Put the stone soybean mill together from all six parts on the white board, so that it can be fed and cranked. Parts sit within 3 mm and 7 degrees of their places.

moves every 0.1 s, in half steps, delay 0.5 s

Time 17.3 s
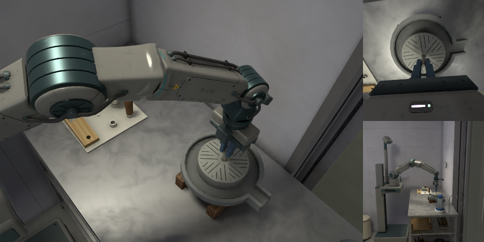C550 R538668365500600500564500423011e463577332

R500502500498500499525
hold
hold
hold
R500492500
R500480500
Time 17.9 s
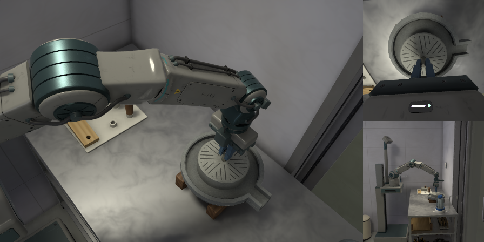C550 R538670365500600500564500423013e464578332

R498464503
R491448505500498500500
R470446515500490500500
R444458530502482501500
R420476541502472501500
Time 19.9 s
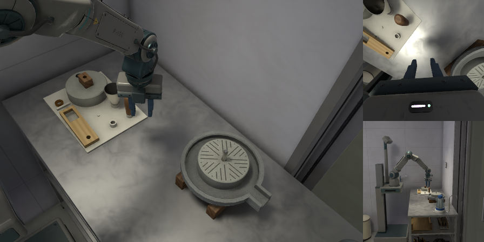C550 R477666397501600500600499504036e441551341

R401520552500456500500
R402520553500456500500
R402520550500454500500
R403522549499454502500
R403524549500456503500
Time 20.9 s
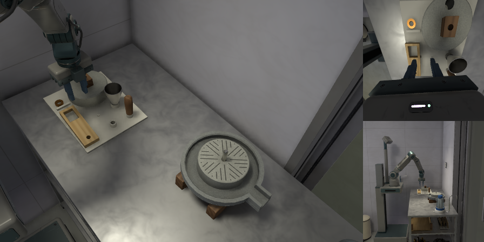C550 R426677424500600499566500575036e433555364

R483538509e503528528
R495528503500498500500
R498516499
hold
R501502498
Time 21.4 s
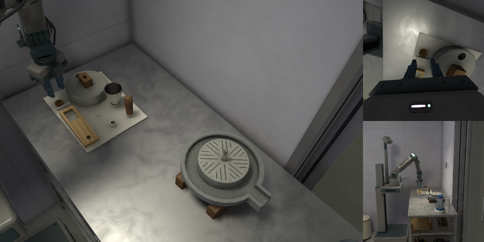C550 R408687434501600499544500590036e429563379

hold
hold
hold
R498510499502498501500
R498522499502496501500
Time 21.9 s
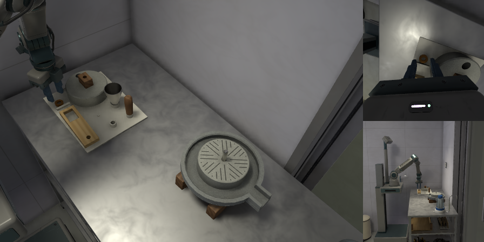C550 R407691434501600499543500590036e429565382

R498532499
R500534500500498500500
R498526499
R500516500
hold
R500502500
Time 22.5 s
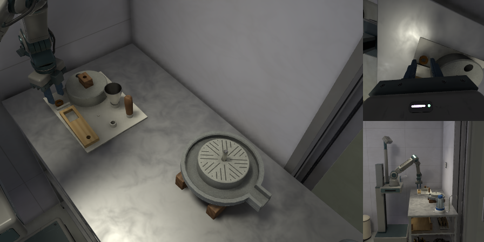C550 R407695434500600500542500591036e430567384

hold
hold
R500500500500500500464
hold
hold
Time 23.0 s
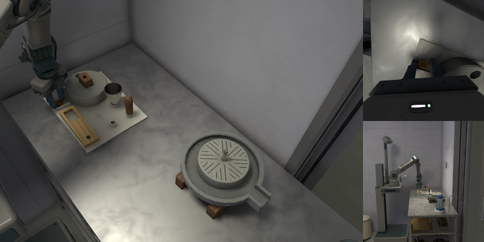C550 R407699434500600500541500591036e430570386

hold
R500494500
R500482500
R500470500
R501460498
R508450496500502500500
R521440489500506500500
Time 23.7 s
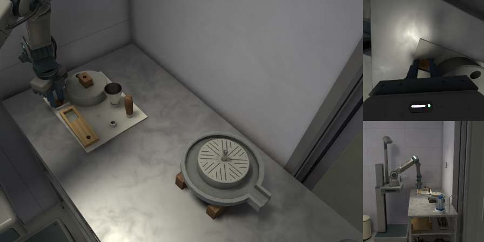C550 R407699434500600500541500591027e430570386

R543438478500514500500
R567442466500524500500
R584452457499534502500e526466424
R593460453499540502500e525472426
R597468451500544500500e520476432
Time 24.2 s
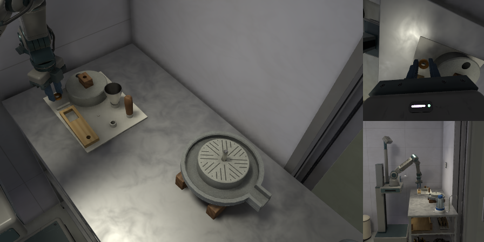C550 R408688433500600500543500590027e430563379

R597474451500544500500
R597478451500544500500
R599478451500544500500
R599478451498544499500
R598478450498544499500
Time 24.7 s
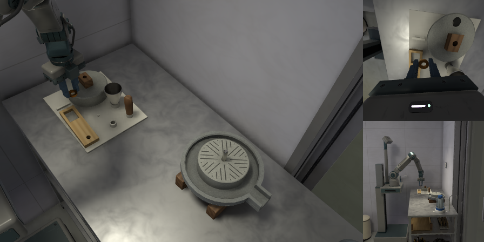C550 R430676422500600500568500574027e435554361

R597480451500544500500
R598480450500544500500
R599480451500544500500
R599480451498546499500
R598480452498546499500
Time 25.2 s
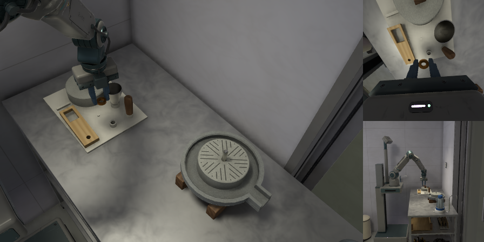C550 R455670409500600500591500542027e438551348

R597478451500544500500e521512470
R598478450500544500500e524516473
R598478450500544500500e523518477
R598480452498544499500e524520486
R598480452498544499500
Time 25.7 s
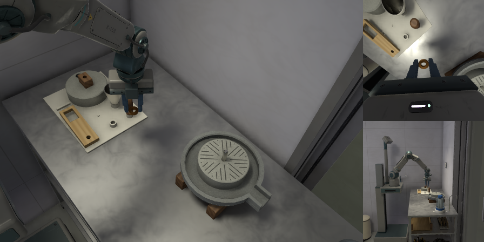C550 R481664396500600500600500502027e442551339

R598480452500544500500
R598482450501544498500
R598484450500544497500
R598488452498544499500
R592494457500540500500
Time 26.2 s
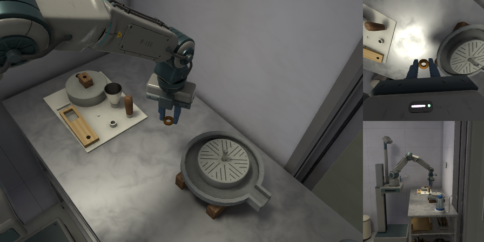C550 R506659383499600500593501463027e448556334

R579504460500532500500
R560514468498522499500
R538528481498512499500
R519532492500506500500
R508526496
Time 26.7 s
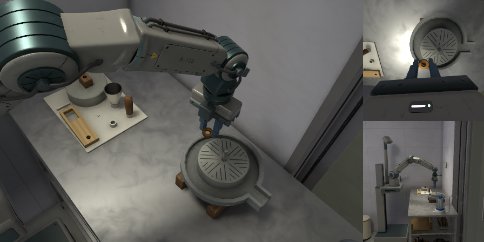C550 R531655371499600501572501431027e457567333

R501514498
R500506500
hold
hold
hold
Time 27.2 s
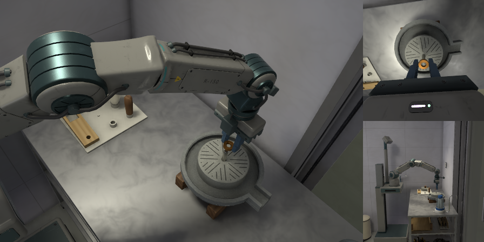C550 R540661366499600500563501423027e463577334

hold
R496506499500500497500
R494514498
R494518498
R500520500
R500530500
R500538500
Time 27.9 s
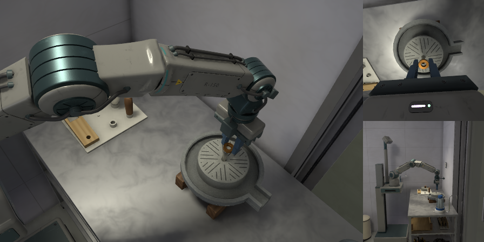C550 R540662366499600500564501423027e463576334

R500538500
R500534500
R499524502
R499514502
R500506500
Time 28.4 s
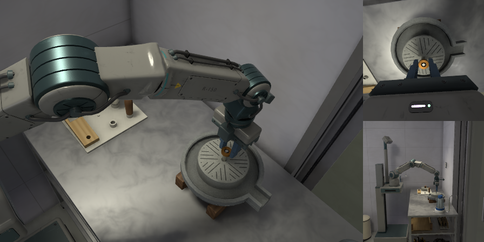C550 R540668366501600500564500423027e464578334

hold
hold
R500504500500500500540
R500504500501500498540
R500504500500500500540
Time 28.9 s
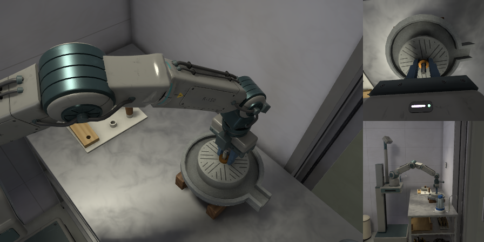C550 R540675366501600500564500423027e465581334

R502502497498500499515e502504494
hold
hold
R500494500
R500482500
R500462500
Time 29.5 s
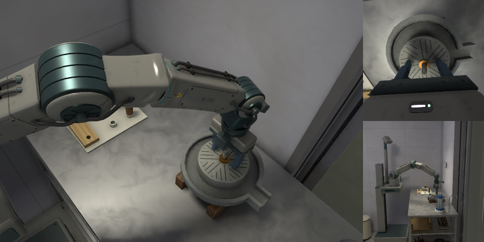C550 R539675366501600500564500423066e465581334

R499442502
R488438509
R471452521
R446468539
R427482555
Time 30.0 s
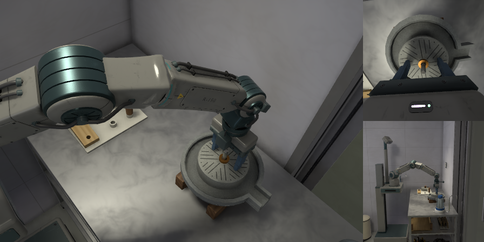C550 R540673366501600500564499423072e464579333

R411490565
R406498568
R406502568
R407504567
R409504568e467472525
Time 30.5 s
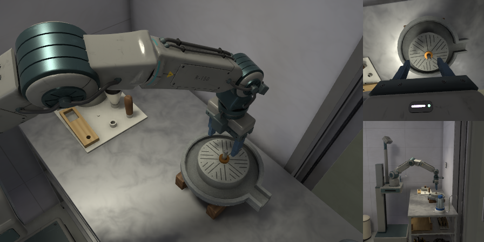C550 R532661371501600500564499423072e457568335

R409504568
R409506568
R406506568499498502500
R406506568
R407506567
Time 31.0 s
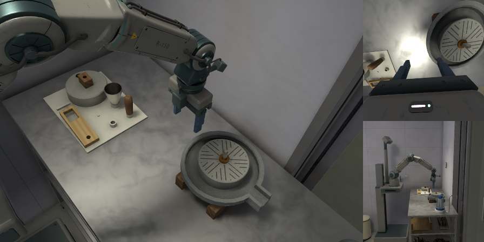C550 R508661389501600500564499423072e447557343

R409506568
R409506568
R407506570
R409506568
R407506567
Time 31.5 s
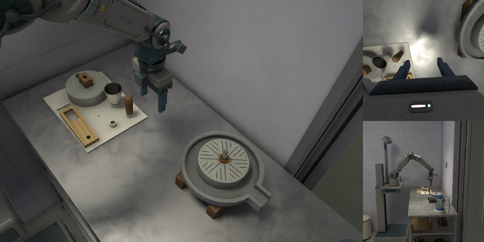C550 R484662407501600500564499423072e438552352

R409508568500498500500e472504542
R409510568e475508544
R409514568
R414520565
R423526556
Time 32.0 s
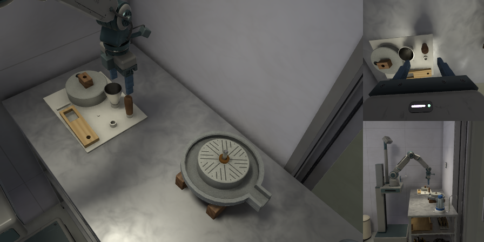C550 R460664425501600500564499423072e429551364

R441532543
R462538529
R480538515
R493528505
R500516500
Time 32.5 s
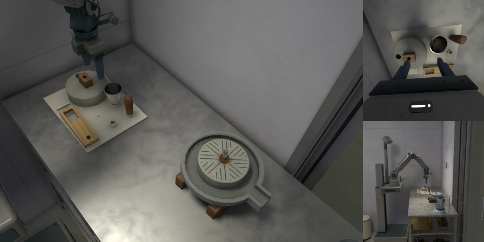C550 R437668442501600500565499424072e422555376

R501506498
hold
hold
hold
hold
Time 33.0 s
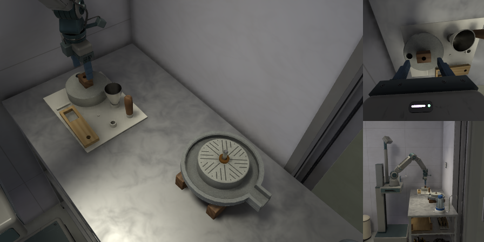C550 R430676448500600500565500424072e421559383

R500508500
R501518498
R501532498500498500500
R501538498
R500536500
R500528500
R500520500
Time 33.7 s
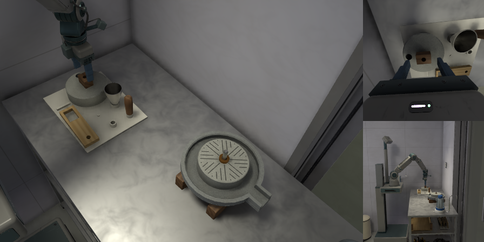C550 R430678447500600500565500424072e421560383

R500512500
R500506500
hold
hold
hold
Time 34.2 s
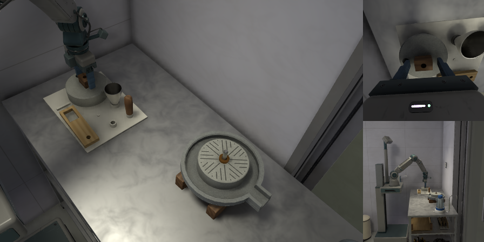C550 R430686447500600500566500425072e422564387

R500500500500500500460
R500500500500500500460
R500500500500500500460
R500500500500500500490
R500492500500500500490
R500480500500500500490
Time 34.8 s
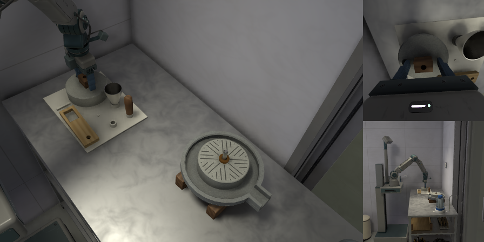C550 R430687447500600500566500425063e422565387

R501456498
R501420498
R508392496
R515370491e491444440
R526370483e495446435
R537376473e492448435
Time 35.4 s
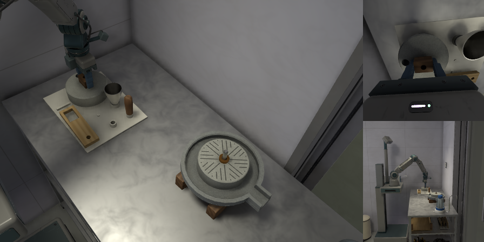C550 R430687447500600500565500424044e422564386

R548392461501498498500e492456438
R561404454e497462439
R574422444e503470444
R583440436502500501500e508478448
R589458432
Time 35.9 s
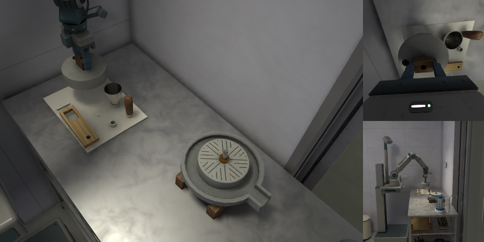C550 R433660445500600499566500425044e420550372

R590472431
R591482429
R591486429500498500500
R591486429
R591486429
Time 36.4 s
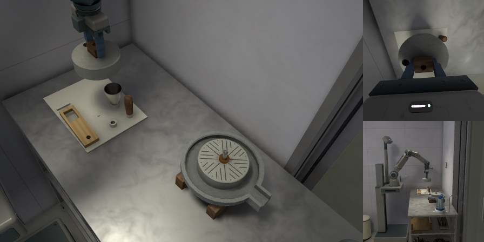C550 R451642431499600500567501425044e422544357

R589484428
R588484429
R590486431
R590486431500498500500e542520469
R591486429
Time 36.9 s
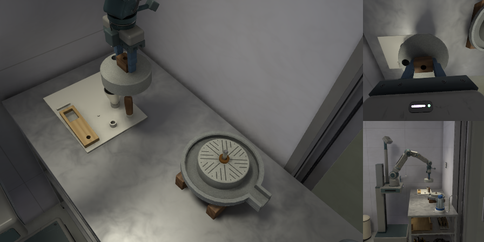C550 R475641413499600500568501426044e428544349

R591484429
R591486429
R589486432
R590490431501498498500
R590492431
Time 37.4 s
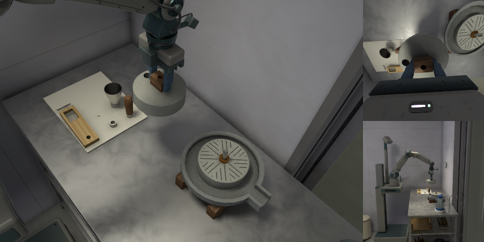C550 R499640395499600500568501427044e438549341

R583498433
R576504442
R557514456
R537522473
R515522487
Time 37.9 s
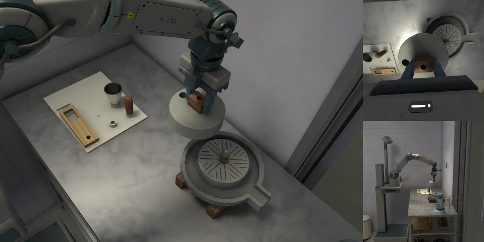C550 R523640377499600500569501428044e450559336

R504512495
R498500499
R496494499
hold
hold
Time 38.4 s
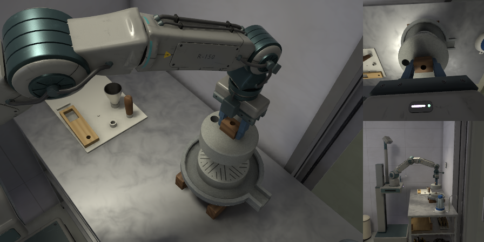C550 R538646365499600500569501428044e458569333

hold
hold
hold
hold
R496484499
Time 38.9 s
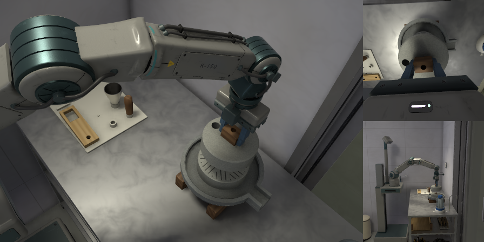C550 R539649365499600500569501428044e459570333

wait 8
R496496502498498499500
R498506503
R498512503498498499500
R498510499
R497516498
R497522500
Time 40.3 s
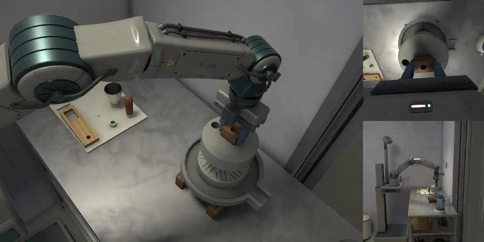C550 R538649365500600500569500428044e459570333

R497526500
R497522500
R496514499e509510495
R497504500
R498494499500500500500
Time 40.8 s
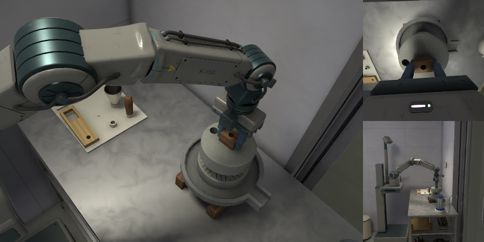C550 R538657365500600499570499428044e460572334

hold
hold
R496500499500500500528
hold
hold
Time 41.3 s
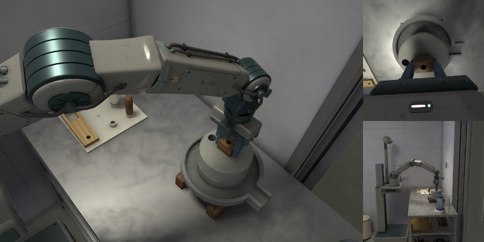C550 R538662365500600499570499428044e462574333

R500504500
R500496500
R498482499
R497464500
R496448502500502500500
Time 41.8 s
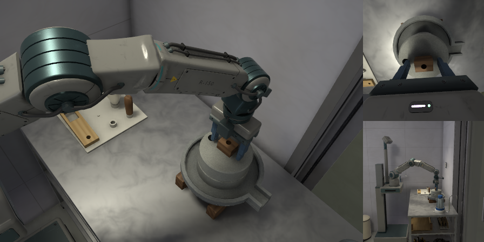C550 R538662365500600499570499428072e462574333

R479446507499506502500
R456456517499514502500
R431476527499524502500
R410494534499532502500
R399510538499540502500
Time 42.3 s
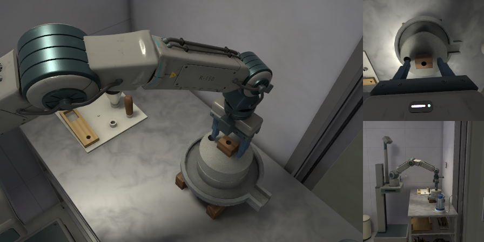C550 R538656365500600499569499428072e460572333

R396518538499544502500
R396524538498544503500
R399528538499544504500
R399530538499546504500
R399530538500546503500
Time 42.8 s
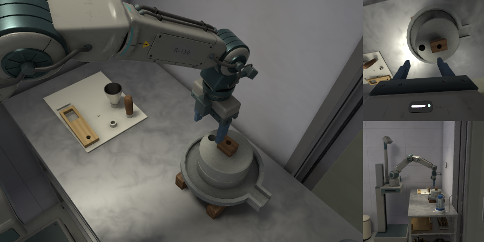C550 R520651372499600499551500414072e449557336

R399530538500546503500
R401530539500546503500
R402530538500546503500
R401530539500546503500e466486524
R399528538500544503500e467488525
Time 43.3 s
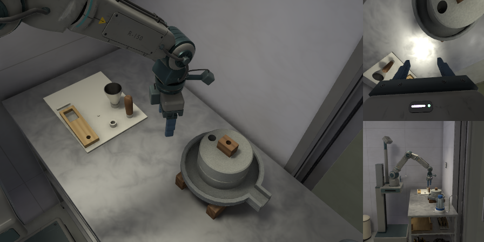C550 R493658382496600499513500401072e437548343

R399530538500544503500e467490530
R401530539500546503500e466492534
R401532539502546501500
R404536539502546501500
R405540537502544501500
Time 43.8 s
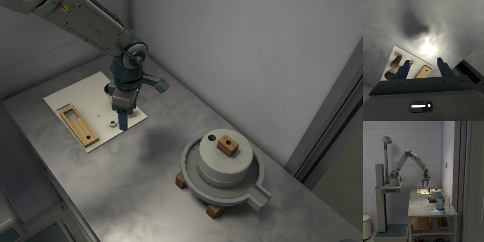C550 R467666393494600502472500404072e427544350

R413542533502540501500
R424544529502532501500
R444544522502522501500
R466546514502514501500
R482538506
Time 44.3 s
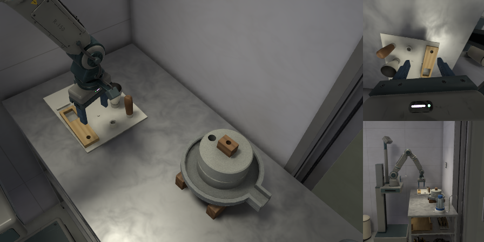C550 R442675403494600506437501423072e418543360

R494526501
R497514500
R500508500
hold
hold
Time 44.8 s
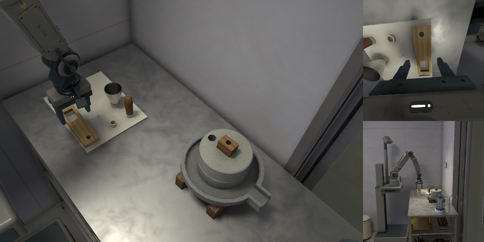C550 R429687408494600508423501436072e416548371

hold
hold
hold
hold
R503502500
hold
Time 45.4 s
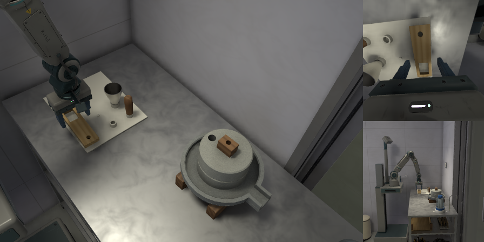C550 R429689408494599508423501436072e417549372

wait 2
R503510500
R506522499498500499500
R506532499
R500534500
R500528500
R500518500
hold
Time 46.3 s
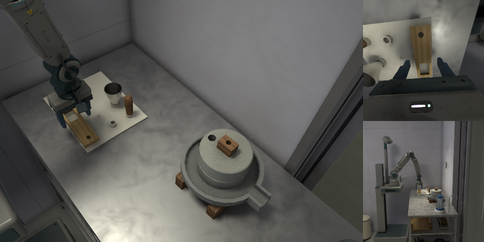C550 R430690408494600508423501436072e419551374

hold
hold
R500500500500500500460
R500500500500500500460
R500500500500500500460
